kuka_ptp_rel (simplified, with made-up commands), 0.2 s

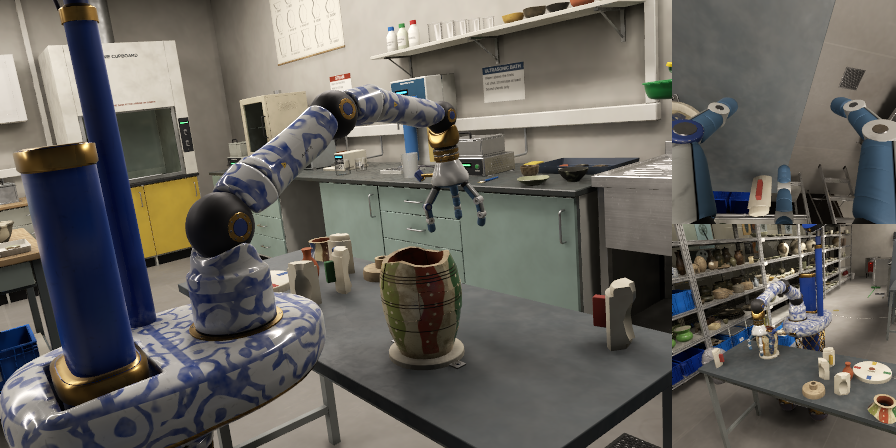R joints -14 57 -13 47 9 74 25, 692 90 200, 6 -3 -100, 94 -34 7, 116, tips 0 -66 147, 57 33 147, -57 33 147. Torso joints 575. Base. Camera -279 -873 499, 53 82 -20, 82 -56 -13

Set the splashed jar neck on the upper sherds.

PTP_REL {A1 0.49, A2 5.66, A3 0.54, A4 -7.99, A5 0.37, A6 2.89, A7 0.73}
GRIP(116.2)
